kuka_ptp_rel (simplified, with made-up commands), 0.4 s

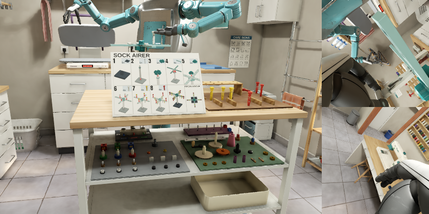R joints 21 68 26 97 70 -100 -3, 389 -551 1311, 0 0 -100, 100 0 0, 96, tips 15 -12 123, 21 106 124, 4 106 125. L joints 38 91 -69 131 -157 -33 133, 360 198 1245, 86 -51 -3, 51 86 -4, 6, tips 15 -33 124, 16 -63 125, 7 -45 62. Torso joints 498. Base. Camera 1560 1115 1208, -78 -56 -27, -59 81 2

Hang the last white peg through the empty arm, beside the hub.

L: PTP_REL {A1 -0.55, A2 -0.64, A3 -0.39, A4 -0.74, A5 -0.13, A6 -0.35, A7 -0.73}
L: GRIP(0.0)
